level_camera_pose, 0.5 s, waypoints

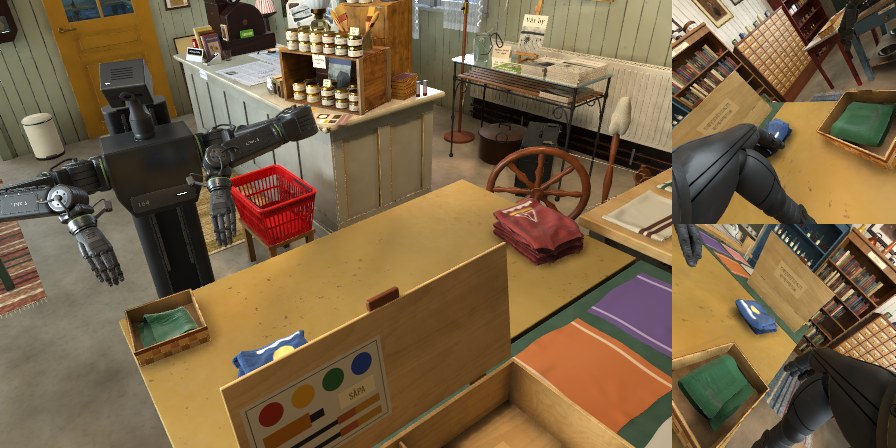R -593 688 986, 8 99 -10, 66 -13 -74, 81, tips 12 -10 103, 17 88 105, 3 89 105, -11 91 102, -24 88 86. L -353 691 1129, 2 99 -14, -17 14 98, 81, tips 12 11 103, 17 -86 105, 3 -90 105, -10 -90 102, -23 -88 86. Base. Camera 888, -4 52 86, 100 8 0
R352672496508599490566487426081t500500500i500500500m500500500r500500500l500500500 L412673532502599486483514598081t500500500i500500500m500500500r500500500l500500500 B500500500

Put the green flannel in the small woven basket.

R350669502507599488562486423081t500501500i500502500 L419670543505599487478514596081i500497498m500500499
